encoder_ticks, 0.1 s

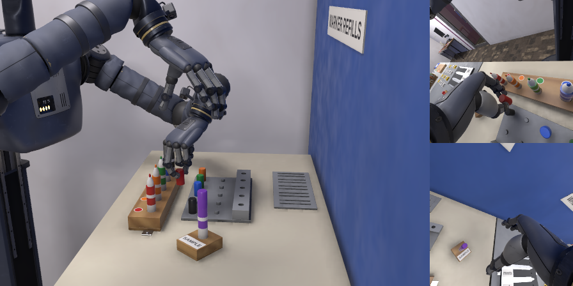R joints 97 34 -67 98 -114 98 -123, 580 -131 324, 0 0 -100, 100 0 0, 96, tips 15 -12 123, 21 106 124, 4 106 125, -13 107 122, -28 104 102. L joints 53 24 -44 98 90 -99 -53, 452 53 113, 0 0 -100, 44 90 0, 14, tips 15 -31 124, 24 -60 126, 6 -61 125, -10 -40 61, -21 -40 56. Torso joints 702. Base. Camera 945 -867 517, -38 87 -31, 92 39 -1
3148,2438,1284,3166,752,3159,652,96,15,-12,123,21,106,124,4,106,125,-13,107,122,-28,104,102,2651,2319,1551,3162,3067,919,1440,14,15,-31,124,24,-60,126,6,-61,125,-10,-40,61,-21,-40,56,702,0,0,2048

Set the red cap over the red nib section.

3148,2438,1284,3166,752,3159,652,96,15,-12,123,21,106,124,4,106,125,-13,107,122,-28,104,102,2692,2266,1541,3184,3072,912,1528,1,16,-37,123,23,-55,125,6,-59,124,-10,-41,60,-21,-40,54,702,0,0,2048
